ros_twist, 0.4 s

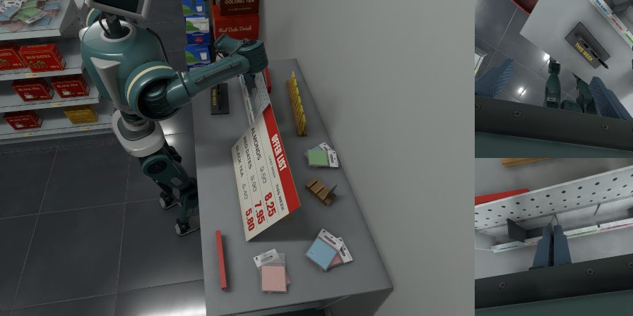R 498 -54 166, 47 -21 -86, -41 -91 0, 3. L 420 218 379, 0 0 -100, 1 -100 0, 110. Base. Camera -87 -885 993, 30 48 -82, 84 -54 0

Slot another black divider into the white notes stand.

right_twist: {linear: {x: 0.058, y: -0.025, z: -0.006}, angular: {x: 0.30, y: 0.63, z: 0.00}}
right_gripper: {position: 0.000}
left_twist: {linear: {x: 0.000, y: 0.000, z: 0.000}, angular: {x: 0.00, y: 0.00, z: 0.00}}
left_gripper: {position: 0.110}
cmd_vel: {linear: {x: 0.000, y: 0.000}, angular: {z: 0.000}}
